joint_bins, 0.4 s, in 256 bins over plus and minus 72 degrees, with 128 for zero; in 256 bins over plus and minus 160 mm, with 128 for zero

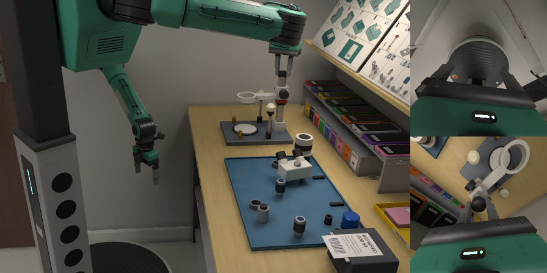R joints 77 33 -82 71 79 -86 -160, 717 -238 1057, 1 0 -100, -32 95 -1, 33. L joints 38 18 -115 88 32 -60 99, 269 46 652, 0 0 -100, 0 -100 0, 110. Torso joints 812. Base. Camera -518 -1132 1494, 62 66 -43, 73 -68 2

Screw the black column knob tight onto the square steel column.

126 128 132 128 125 126 214 65 128 128 128 128 128 128 128 255 128 128 128 128
